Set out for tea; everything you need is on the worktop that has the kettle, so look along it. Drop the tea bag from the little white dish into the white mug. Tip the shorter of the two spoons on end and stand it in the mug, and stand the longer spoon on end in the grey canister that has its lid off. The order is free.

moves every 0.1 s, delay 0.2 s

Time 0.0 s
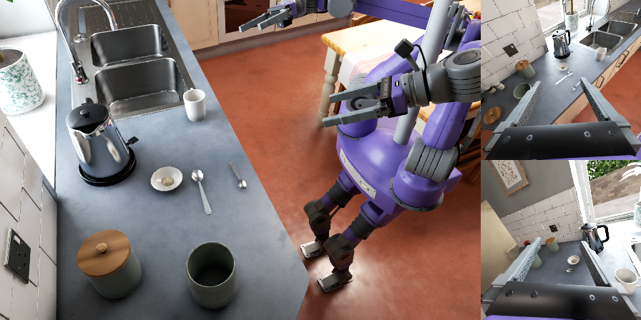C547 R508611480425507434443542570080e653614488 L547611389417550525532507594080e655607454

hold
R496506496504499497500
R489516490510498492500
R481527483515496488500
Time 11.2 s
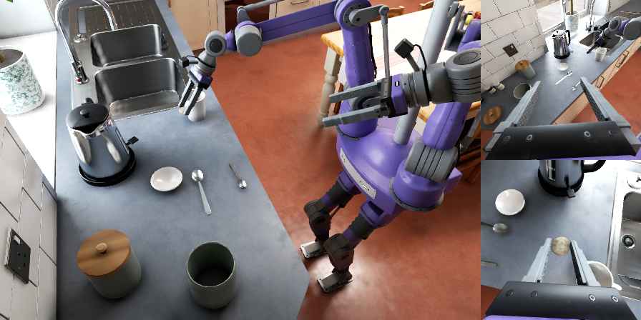C547 R453679482452583472454502589038e586606504 L547611389417550525532507594080e655607454

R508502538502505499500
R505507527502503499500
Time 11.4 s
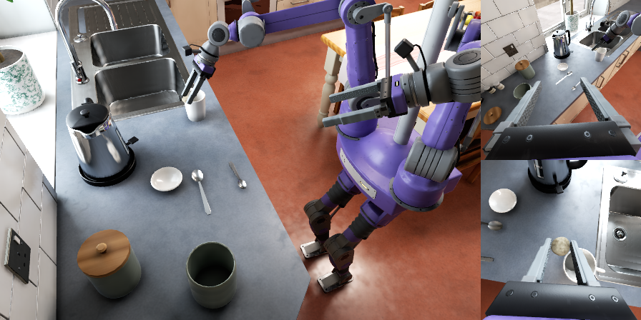C547 R454677490450583475457502590038e588605505 L547611389417550525532507594080e655607454

R503506514
R501503505
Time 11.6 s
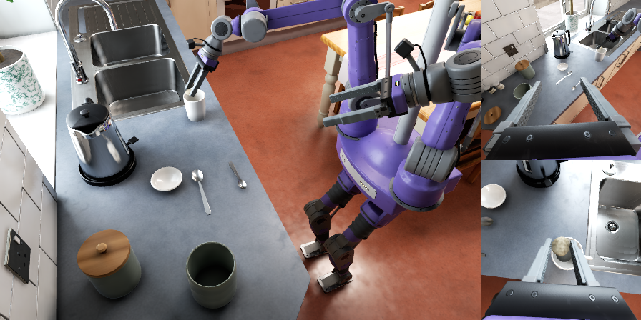C547 R457678500450584478461501592037e589605506 L547611389417550525532507594080e655607454

R500501500500500500509
hold
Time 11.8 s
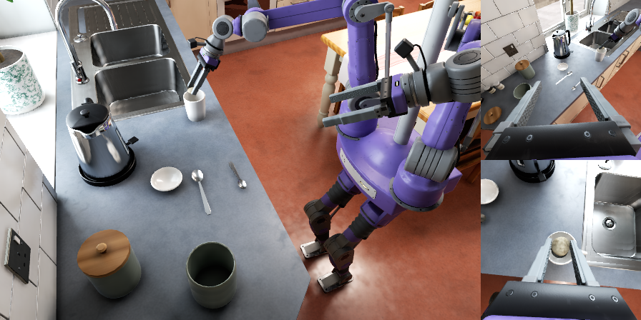C547 R457679503450584479462500593037e589605506 L547611389417550525532507594080e655607454

hold
hold
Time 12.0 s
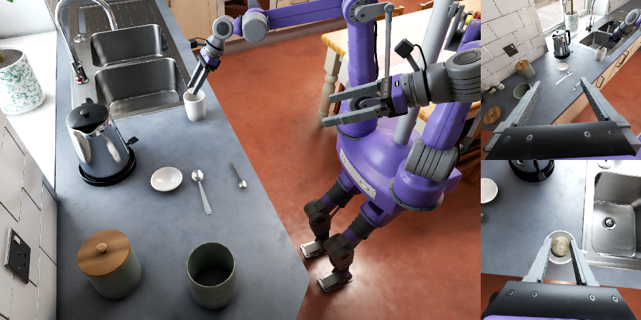C547 R457679502450584479462500593036e589605506 L547611389417550525532507594080e655607454

R500499500500500500509
hold
R500500500
R500500500500500500509
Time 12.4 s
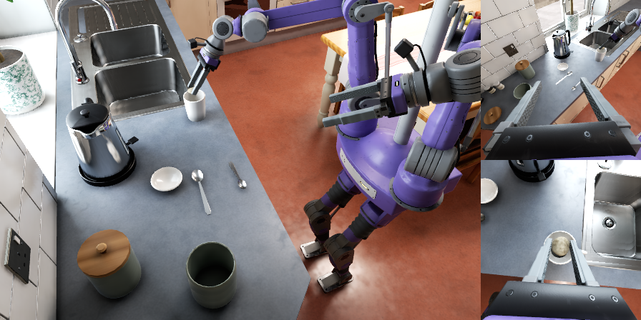C547 R457679502450584479462500593036e589605506 L547611389417550525532507594080e655607454

R500506500
R500515500
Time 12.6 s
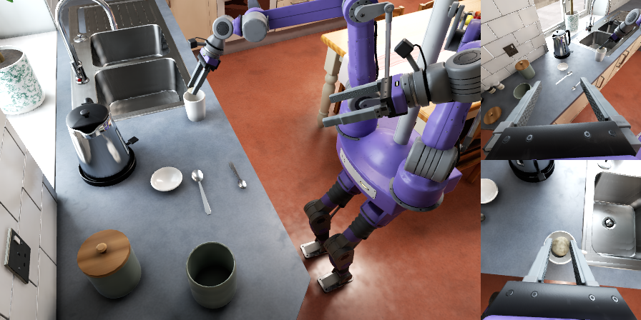C547 R457679502450584479462500593036e589605506 L547611389417550525532507594080e655607454

R500516500500500500513
hold
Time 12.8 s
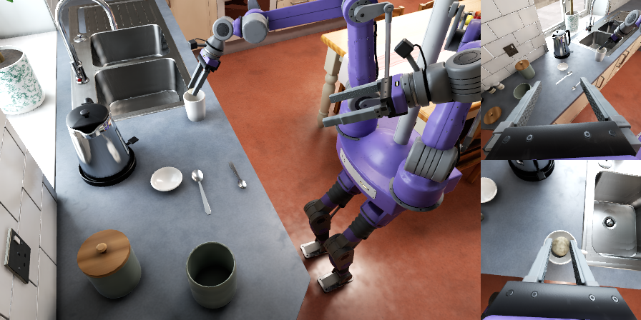C547 R457682502450584479462500593036e589605506 L547611389417550525532507594080e655607454

hold
R500500500
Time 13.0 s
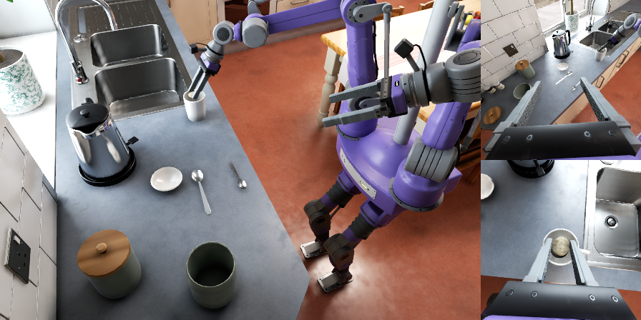C547 R457684502450584479462500593044e588605506 L547611389417550525532507594080e655607454

hold
hold
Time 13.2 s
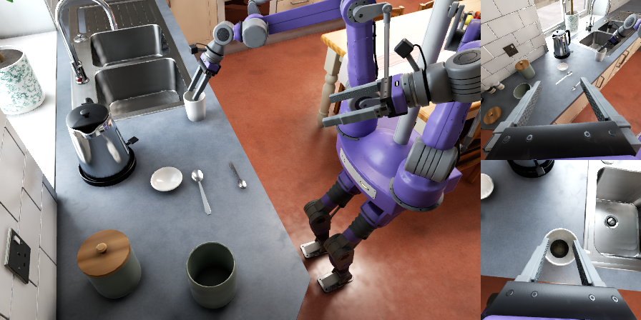C547 R457684502450584479462500593049e588605506 L547611389417550525532507594080e655607454

R503491496501497500500
R507484488501493501500
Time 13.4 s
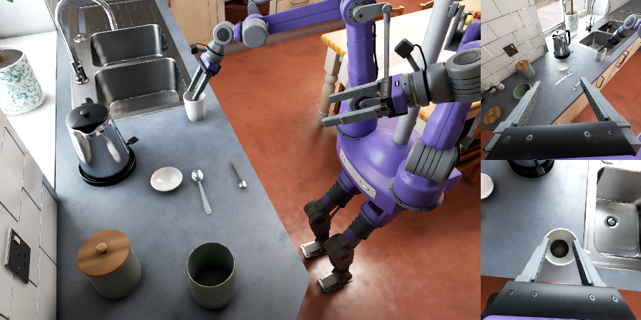C547 R457684502450584479462500593049e588605506 L547611389417550525532507594080e655607454

R514487471500483501500
R520494457501474502500
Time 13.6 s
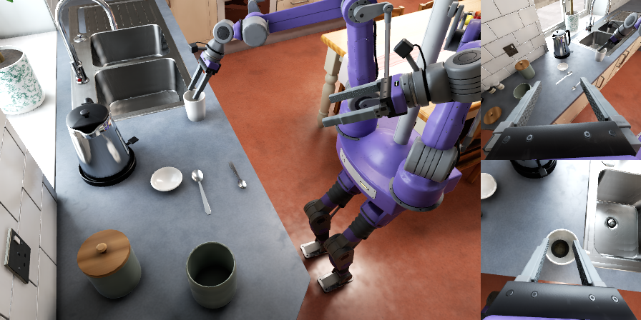C547 R458681500451584477457499590049e590605506 L547611389417550525532507594080e655607454

R522501452501470502500
R523506452501469501497
